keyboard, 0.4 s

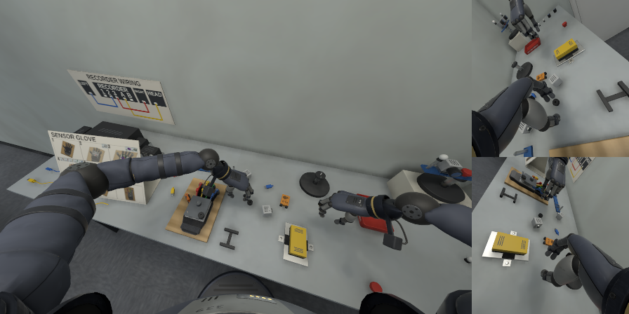R 329 545 211, 0 100 0, -77 1 64, 30, tips 15 24 125, 24 70 125, 7 70 125, -10 40 66, -21 39 60. L 11 582 310, 0 100 -1, -99 0 11, 36, tips 15 -21 124, 24 -72 125, 6 -72 125, -10 -40 66, -21 -39 59. Base. Head 0 48. Camera 688, 0 74 67, 100 0 0

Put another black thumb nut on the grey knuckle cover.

L> d45 f35 w17 q25
